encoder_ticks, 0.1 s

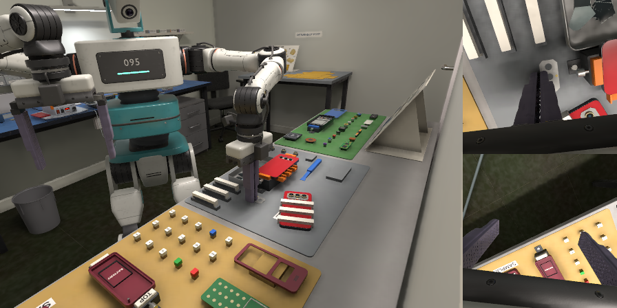R joints 105 26 -91 78 -78 98 -127, 521 -131 190, 0 0 -100, 0 100 0, 128. L joints 89 40 -100 78 92 -80 70, 545 255 16, 0 0 -100, -51 86 0, 3. Torso joints 310. Camera 1133 41 417, -88 25 -40, 29 96 -5
3238,2340,1012,2940,1159,3160,608,128,3065,2498,915,2939,3090,1135,2840,3,310

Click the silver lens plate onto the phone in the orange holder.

3238,2340,1012,2940,1159,3161,608,128,3077,2505,922,2949,3092,1122,2844,41,311
